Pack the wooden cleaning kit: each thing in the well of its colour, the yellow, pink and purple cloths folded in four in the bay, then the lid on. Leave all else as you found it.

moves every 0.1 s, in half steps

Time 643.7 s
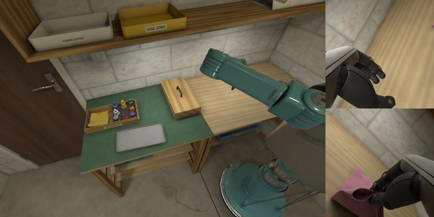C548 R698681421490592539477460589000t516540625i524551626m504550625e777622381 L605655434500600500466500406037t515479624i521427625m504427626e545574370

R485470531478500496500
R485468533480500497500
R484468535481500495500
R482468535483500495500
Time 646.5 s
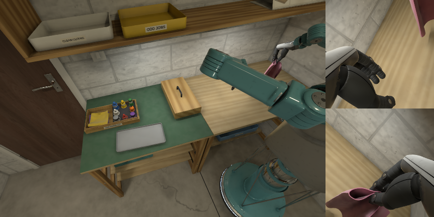C548 R667626454500600500475500597000t516540625i524551626m504550625e742602422 L605655434500600500466500406037t515479624i521427625m504427626e545574370

R486462498498500499500
R488468499
R492474498
R492480498
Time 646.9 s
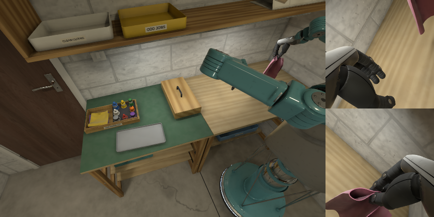C548 R664619453500600499475501597000t516540625i524551626m504550625e738599424 L605655434500600500466500406037t515479624i521427625m504427626e545574370

R496488499
R498494499
hold
hold
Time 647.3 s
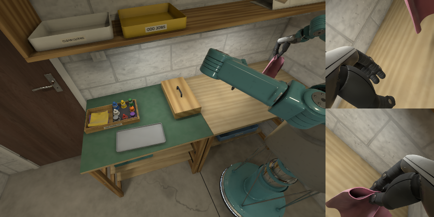C548 R664618453501600499476501597000t516540625i524551626m504550625e737598424 L605655434500600500466500406037t515479624i521427625m504427626e545574370

hold
hold
hold
hold
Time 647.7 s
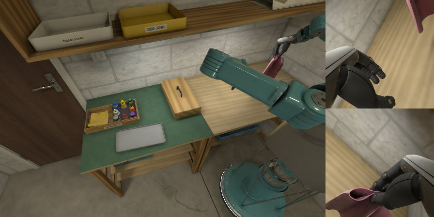C548 R664618453501600499475501597000t516540625i524551626m504550625e737598424 L605655434500600500466500406037t515479624i521427625m504427626e545574370

B500502500
B500505500
B500510500
B500514500
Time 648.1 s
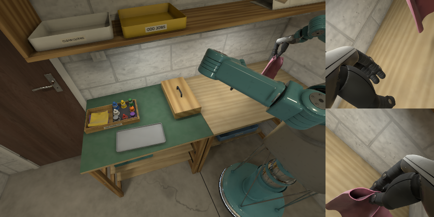C548 R661618452500600499475501597000t516540625i524551626m504550625e735598424 L602655433500600500466500406037t515479624i521427625m504427626e543574370

B501518500
B501523500
B501527500
B500531500
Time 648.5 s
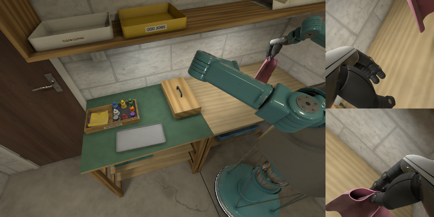C548 R651618450500600499475501597000t516540625i524551626m504550625e726598421 L592655431500600500466500406037t515479624i521427625m504427626e534574368

B500535500
B501538499
B501542499
B501545500
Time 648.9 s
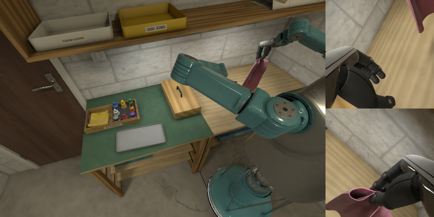C548 R634618446500600499476501597000t516540625i524551626m504550625e709598417 L575655427500600500466500406037t515479624i521427625m504427626e517574364

B501549500
B501552500
B501555500
B502558500
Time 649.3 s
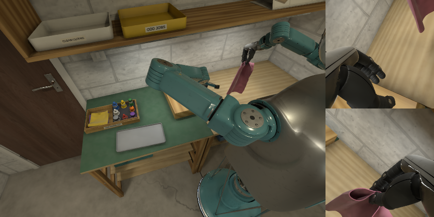C548 R610618440500600499476501597000t516540625i524551626m504550625e687598411 L551655421500600500466500406037t515479624i521427625m504427626e495574358

B502560500
B501562499
B501565499
B502567500
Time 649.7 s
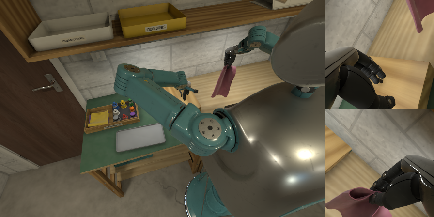C548 R583618433500600499476501597000t516540625i524551626m504550625e660598405 L524655414500600500465500406037t515479624i521427625m504427626e467574351

B502568500
B501570500
B501571500
B502572500
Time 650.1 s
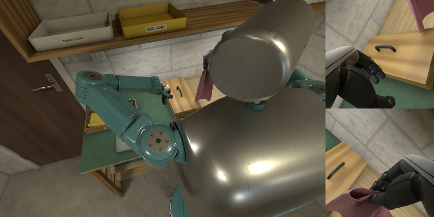C548 R552618425500600500476501597000t516540625i524551626m504550625e629598397 L493655406500600500465501406037t515479624i521427625m504427626e437574344

B502572499
B502573499
B502573500
B501573500
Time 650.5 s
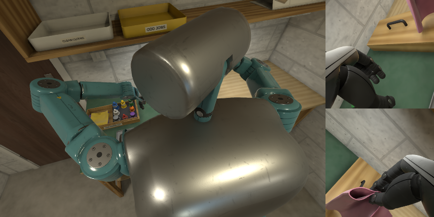C548 R520618418500600499476501597000t516540625i524551626m504550625e597598389 L461655399500600500465501406037t515479624i521427625m504427626e405574336

B501573500
B502572499
B502571499
B501570500
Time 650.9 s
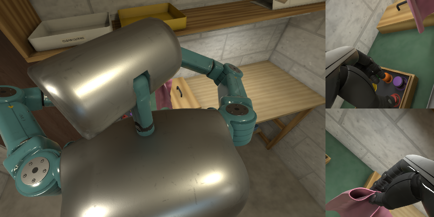C548 R489618410501600499476501597000t516540625i524551626m504550625e566598382 L430655391500600500465500406037t515479624i521427625m504427626e374574329

B501568500
B502567500
B502565500
B501563499
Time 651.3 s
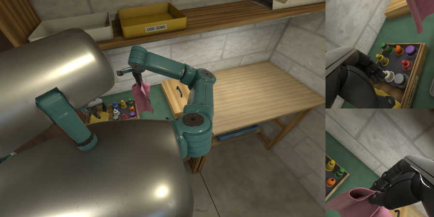C548 R460618403501600499476501597000t516540625i524551626m504550625e536598375 L401656384501600500465501406037t515479624i521427625m504427626e344574322

B501560499
B501558500
B501555500
B502552500
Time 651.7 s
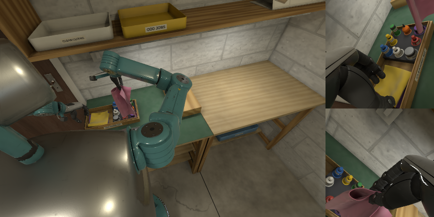C548 R435618397501600499476501597000t516540625i524551626m504550625e511598368 L376655378501600500465501406037t515479624i521427625m504427626e319574316

B502549500
B501546500
B500543500
B501539500
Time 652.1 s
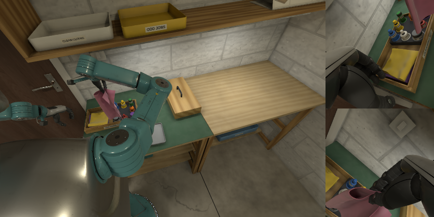C548 R415618392501600500476501597000t516540625i524551626m504550625e491598363 L356655373501600500465501406037t515479624i521427625m504427626e298574311

B501535499
B501531499
B500527500
B500523500
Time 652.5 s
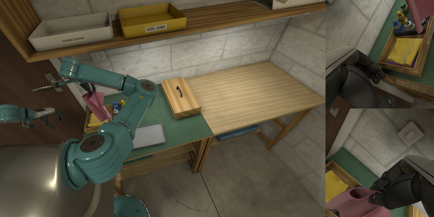C548 R402618389501600499476501597000t516540625i524551626m504550625e477598360 L343655371501600500465501406037t515479624i521427625m504427626e284574308

B501519500
B501515500
B500510500
B500506500
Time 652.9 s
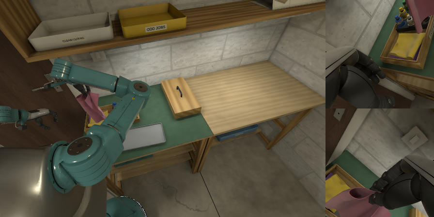C548 R397618388501600499476501597000t516540625i524551626m504550625e470598358 L337656369501600500465501406037t515479624i521427625m504427626e278574306

hold
hold
hold
hold
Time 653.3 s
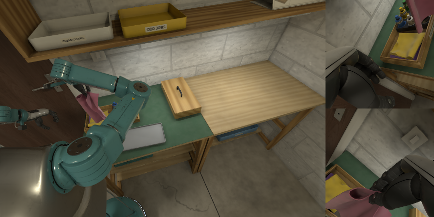C548 R397618388500600499476501597000t516540625i524551626m504550625e470598358 L338655369500600500465500406037t515479624i521427625m504427626e277574306

hold
hold
hold
hold
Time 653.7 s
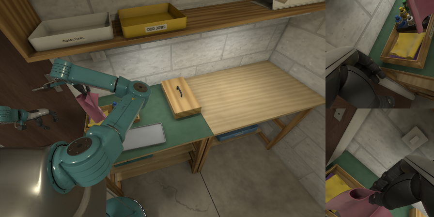C548 R397618388501600499476501597000t516540625i524551626m504550625e470598358 L337655369500600500465500406037t515479624i521427625m504427626e277574306

hold
hold
hold
hold
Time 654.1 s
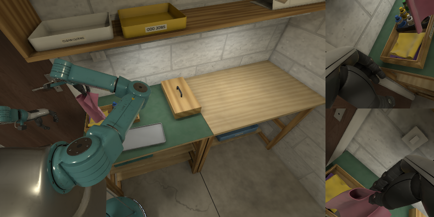C548 R397618388501600499476501597000t516540625i524551626m504550625e470598358 L337655369500600500465500406037t515479624i521427625m504427626e277574306

hold
hold
hold
hold
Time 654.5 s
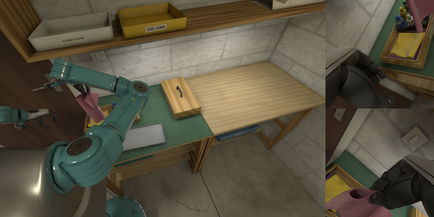C548 R397618388501600499476501597000t516540625i524551626m504550625e470598358 L337655369500600500465500406037t515479624i521427625m504427626e277574306

hold
hold
hold
hold
hold
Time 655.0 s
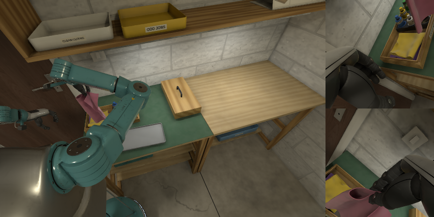C548 R397618388501600499476501597000t516540625i524551626m504550625e470598358 L337655369500600500465500406037t515479624i521427625m504427626e277574306

hold
R499500502
R497500503
R495502509502498501500
R494504515504496501500
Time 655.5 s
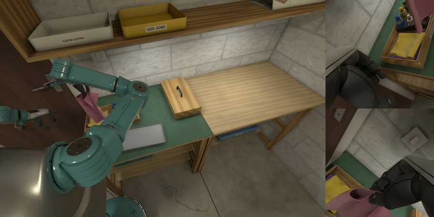C548 R396618389500600500476500597000t516540625i524551626m504550625e469598358 L337655369500600500465501406037t515479624i521427625m504427626e277574306

R491504518503496503500
R488504522505494503500
R486506527505492503500
R483506531505492503500
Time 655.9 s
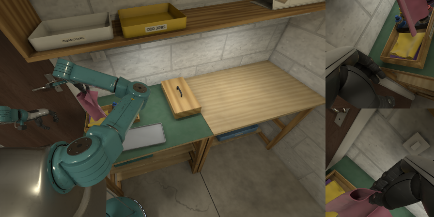C548 R394619394498600503471497596000t516540625i524551626m504550625e469599358 L337655369500600500465501406037t515479624i521427625m504427626e277574306

R482506535507492504500
R482508537509492505500
R481508539509490505500
R481508539509490505500
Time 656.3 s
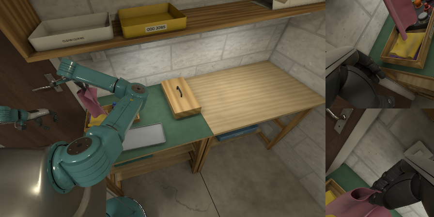C548 R389621402495600508465490593000t516540625i524551626m504550625e467601358 L337655369500600500465500406037t515479624i521427625m504427626e277574306

R480508536507492506500
R480508536507492506500
R481508539509490505500
R482508537509490505500
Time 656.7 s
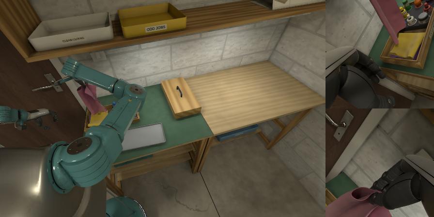C548 R385623410491599513460484590000t516540625i524551626m504550625e465602358 L337655369500600500465500406037t515479624i521427625m504427626e277574306

R482506535507492504500
R483506531507492504500
R486506527507494504500
R489506524505494503500
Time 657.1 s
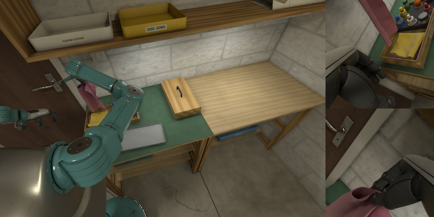C548 R381624417487598518455479587000t516540625i524551626m504550625e462603359 L337655369500600500465500406037t515479624i521427625m504427626e277574306

R491504518503496503500
R493502512503496503500
R496502507
R499500504
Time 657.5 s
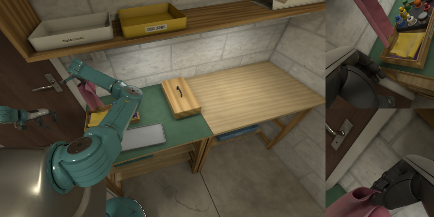C548 R379625420485597519453476585000t516540625i524551626m504550625e461604359 L337655369500600500465500406037t515479624i521427625m504427626e277574306

R499500502
hold
hold
hold
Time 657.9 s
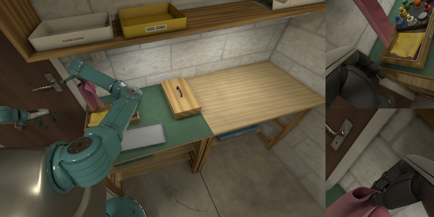C548 R379625421485597519453476585000t516540625i524551626m504550625e461604359 L337655369500600500465500406037t515479624i521427625m504427626e277574306

hold
R501502498
R501504496500498500500e506496500
R502506494
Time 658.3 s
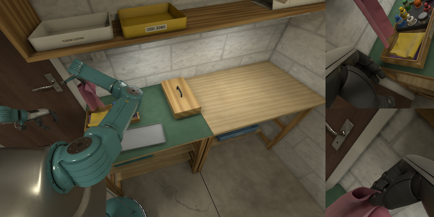C548 R379625420485597519452476584000t516540625i524551626m504550625e462604359 L337655369500600500465501406037t515479624i521427625m504427626e277574306

R502510494
R502514494500498500500
R502516494
R502516492
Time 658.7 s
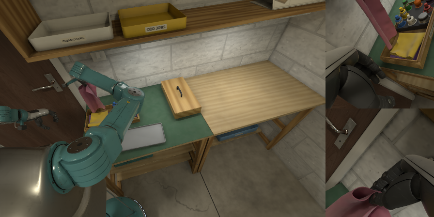C548 R380628419485597519451476584000t516540625i524551626m504550625e463605358 L337655369500600500465500406037t515479624i521427625m504427626e277574306

R503518490499500498500
R503518488
R504518485498502499500
R507516481496504499500
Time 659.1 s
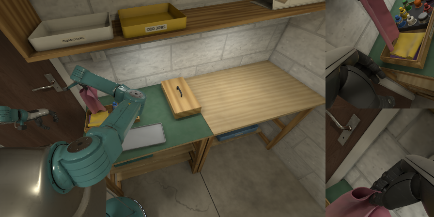C548 R381632416486597518452477585000t516540625i524551626m504550625e464607357 L337655369500600500465500406037t515479624i521427625m504427626e277574306

R506516477495504497500
R507516475495504497500
R507516475495504497500
R507516475495504497500
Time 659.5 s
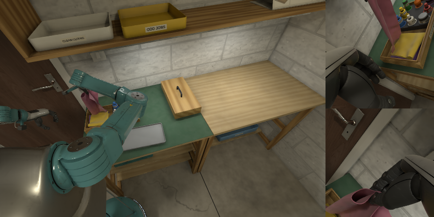C548 R382636410489598515454482587000t516540625i524551626m504550625e466609356 L337655369500600500465500406037t515479624i521427625m504427626e277574306

R507520475495504497500
R507524475494504498500
R506526477494506498500
R506526477495506497500
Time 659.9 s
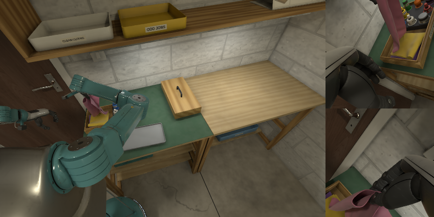C548 R384641405491599511457486589000t516540625i524551626m504550625e467611355 L337655369500600500465500406037t515479624i521427625m504427626e277574306

R505528474493506496500
R506528477493506496500
R506530477495506497500e505506497
R506530477495506497500
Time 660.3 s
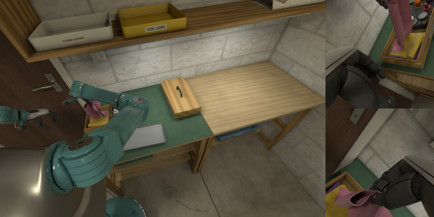C548 R385647400494600507461491592000t516540625i524551626m504550625e468614354 L337655369500600500465500406037t515479624i521427625m504427626e277574306

R506528477493506496500
R504528476493504496500
R504528476495504497500
R506528477494506498500
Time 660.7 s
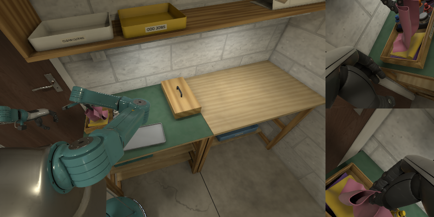C548 R387653394497600503465496593000t516540625i524551626m504550625e468616353 L337655369500600500465501406037t515479624i521427625m504427626e277574306

R506526479494506498500
R505524481495506497500
R504520485
R503514490498502499500
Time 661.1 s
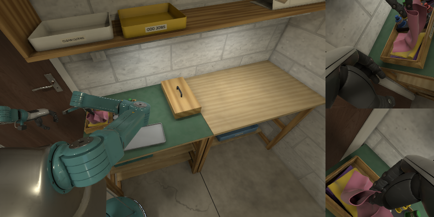C548 R388658390498600500468499595000t516540625i524551626m504550625e468619351 L337655369500600500465501406037t515479624i521427625m504427626e277574306

R502508494498502499500
R501504496
hold
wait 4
R499504504
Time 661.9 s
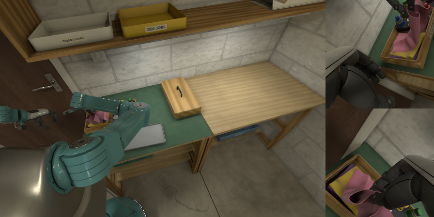C548 R388659390498600499468500595000t516540625i524551626m504550625e468619351 L337655369500600500465500406037t515479624i521427625m504427626e277574306

R495510509
R494516515499502498500
R493520519
R492522523499500498500
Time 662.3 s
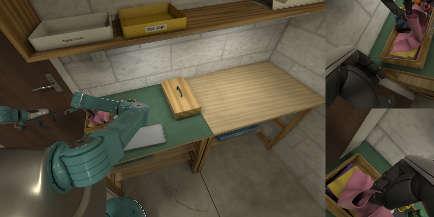C548 R387662393499600499469501595000t516540625i524551626m504550625e466620351 L337655369500600500465500406037t515479624i521427625m504427626e277574306

R492524523498500499500
R494522521498502499500
R494522521
R492522521499500498500
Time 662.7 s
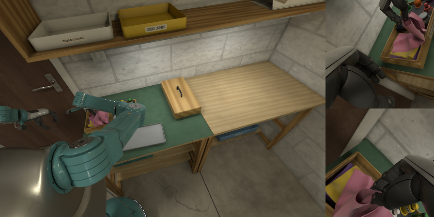C548 R385667397500600497470503595000t516540625i524551626m504550625e463621351 L337655369500600500465500406037t515479624i521427625m504427626e277574306

R492522521
R492518521498500499500
R495516519498502499500
R495516519498502499500
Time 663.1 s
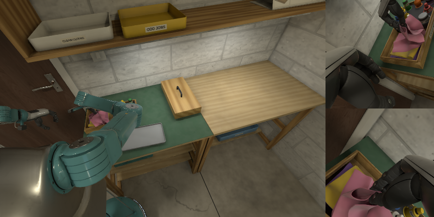C548 R384671402502600495470505595000t516540625i524551626m504550625e459622352 L337655369500600500465500406037t515479624i521427625m504427626e277574306

R493516519498500499500
R493516519496500499500
R493516519
R495516519498500499500
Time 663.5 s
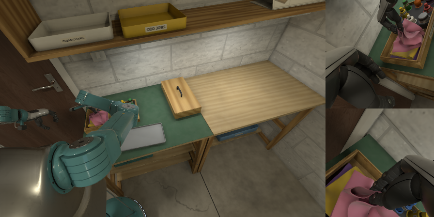C548 R383675406502600493471507595000t516540625i524551626m504550625e454622352 L337655369500600500465500406037t515479624i521427625m504427626e277574306

R493516517498500499500
R495516519496500499500
R493514519
R496510514498500499500
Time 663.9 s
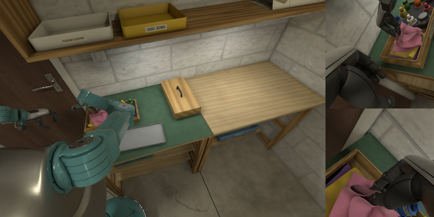C548 R381678410503600491470510595000t516540625i524551626m504550625e450622353 L337655369500600500465500406037t515479624i521427625m504427626e277574306

R498506508
R499504504
hold
hold
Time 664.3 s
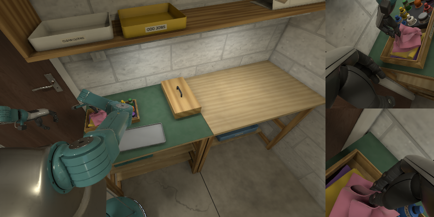C548 R381679411503599490470510595000t516540625i524551626m504550625e448621353 L337655369500600500465500406037t515479624i521427625m504427626e277574306

hold
R500496500
R501492498
R501486498502500501500e509490505
R502480499504500501500
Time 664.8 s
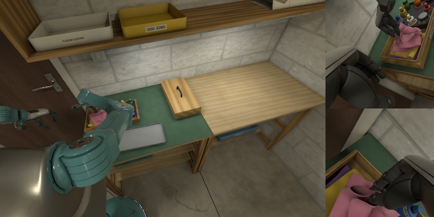C548 R381678410503600491470510595000t516540625i524551626m504550625e449621353 L337655369500600500465500406037t515479624i521427625m504427626e277574306

R502472499504500501500
R501464498504500501500
R501458498506500502500
R501456498506500502500
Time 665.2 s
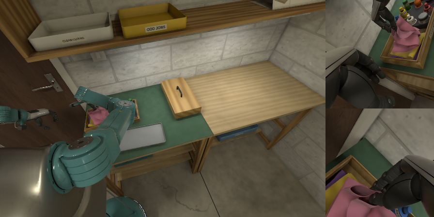C548 R381670410502600495470506595000t516540625i524551626m504550625e452619354 L337655369500600500465500406037t515479624i521427625m504427626e277574306

R501456496506500502500
R502456499506500502500
R502456501506500502500
R500454500506500502500
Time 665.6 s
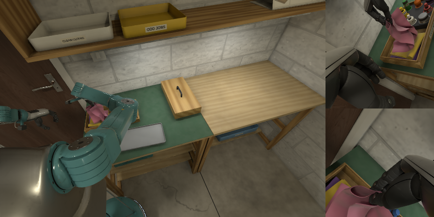C548 R381661410501600499470501595000t516540625i524551626m504550625e455616355 L337655369500600500465500406037t515479624i521427625m504427626e277574306

R499456502508498502500
R499456504508498502500
R499456504508498502500e511480507
R498456506508498502500
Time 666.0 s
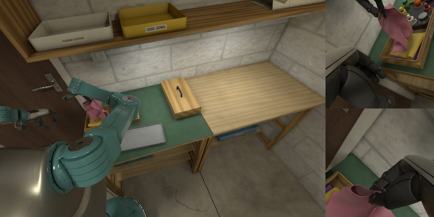C548 R381651411499600505469495595000t516540625i524551626m504550625e457613356 L337655369500600500465500406037t515479624i521427625m504427626e277574306

R500456506508498502500
R498454506509498505500
R499456504509498505500
R499456504508498502500
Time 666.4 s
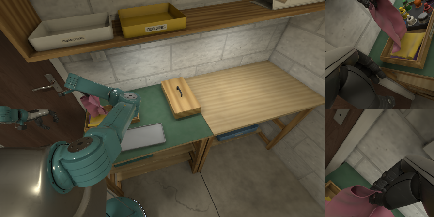C548 R381641412496599512468488594000t516540625i524551626m504550625e458610357 L337655369500600500465500406037t515479624i521427625m504427626e277574306

R500458506508500502500
R499460504508500502500
R499462502508500502500
R498462501506500502500
